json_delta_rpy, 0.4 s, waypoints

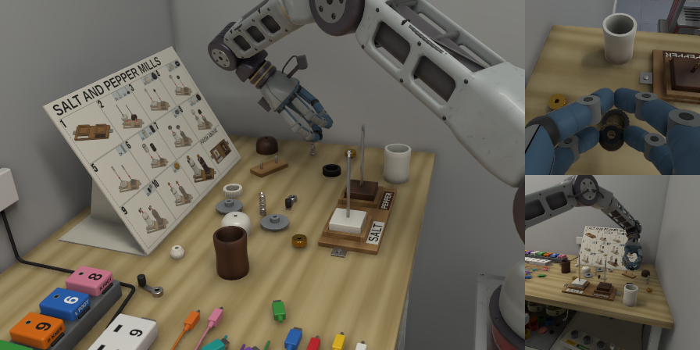R 724 -426 958, -72 -10 -68, -14 99 1, 0, tips 19 -5 146, 18 8 146, -18 17 146, -18 -20 147. Base. Camera 435 616 1376, 34 -83 -44, -93 -36 -6

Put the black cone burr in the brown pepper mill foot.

{"arm": {"position": {"x": -71.9, "y": 65.4, "z": 78.0}, "rotation": {"roll": 0.1, "pitch": 0.2, "yaw": -5.2}, "thumb": {"thumb_x": 0.0, "thumb_y": 2.0, "thumb_z": -2.0}, "index": {"index_x": 0.0, "index_y": -4.0, "index_z": -2.0}, "middle": {"middle_x": 0.0, "middle_y": -5.2, "middle_z": -1.7}, "ring": {"ring_x": 0.0, "ring_y": 6.2, "ring_z": -1.8}}}
